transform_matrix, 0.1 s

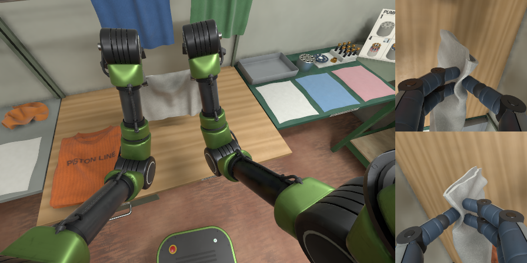R 640 -101 1160, 31 0 -95, -94 15 -30, 2, tips 0 -10 144, 12 10 146, -12 9 145. L 640 98 1159, 30 0 -95, 94 16 30, 2, tips 0 9 143, 12 -10 145, -12 -10 145. Base. Head -10 55. Camera 106 -13 1563, 56 -10 -82, -17 -98 0
right matrix: -0.143 -0.941 0.306 0.640 -0.989 0.150 0.001 -0.101 -0.047 -0.303 -0.952 1.160; gripper: 0.002; thumb: 0.000 -0.010 0.144; index: 0.012 0.010 0.146; middle: -0.012 0.009 0.145
left matrix: -0.151 0.941 0.304 0.640 0.987 0.159 -0.001 0.098 -0.049 0.300 -0.953 1.159; gripper: 0.002; thumb: 0.000 0.009 0.143; index: 0.012 -0.010 0.145; middle: -0.012 -0.010 0.145
base: 0.000 0.000 0.000
head: -0.175 0.960

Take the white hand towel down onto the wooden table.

right matrix: -0.152 -0.943 0.297 0.645 -0.987 0.159 0.000 -0.104 -0.047 -0.294 -0.955 1.155; gripper: 0.000; thumb: 0.000 0.002 0.139; index: 0.012 0.000 0.142; middle: -0.012 0.000 0.141
left matrix: -0.143 0.945 0.295 0.646 0.989 0.150 -0.002 0.096 -0.047 0.291 -0.956 1.156; gripper: 0.001; thumb: 0.000 -0.001 0.138; index: 0.012 0.000 0.141; middle: -0.012 -0.002 0.142
head: -0.175 0.959
